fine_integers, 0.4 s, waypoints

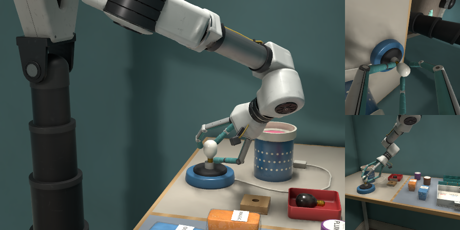R 419 80 86, -67 41 -62, -54 31 78, 46, tips 0 -29 199, 25 15 199, -26 15 200. Base. Camera 823 -1137 505, -37 89 -25, 92 38 -1
41894,7979,8597,12434,-21713,-10583,4607,0,-2880,19936,2544,1472,19932,-2616,1492,19969,0,0,0

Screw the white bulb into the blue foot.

41729,8097,8656,15043,-23200,-8007,4648,0,-2946,19923,2566,1473,19930,-2624,1507,19963,3,7,0
